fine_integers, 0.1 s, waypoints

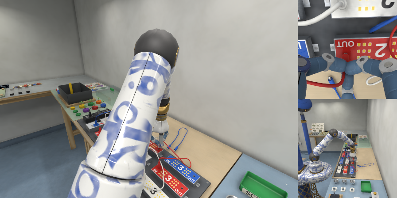R 468 264 62, -2 1 -100, 53 85 0, 2, tips 0 -9 132, 2 3 131, -12 7 133. Base. Camera 46 -135 538, 62 69 -37, 75 -66 1
46792,26415,6169,-8600,-29992,-34,202,0,-907,13184,192,281,13130,-1246,750,13275,0,0,0

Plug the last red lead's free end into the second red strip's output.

46642,26210,5749,-8635,-30045,-98,66,0,117,12571,-950,-584,12064,372,-229,12103,40,53,4
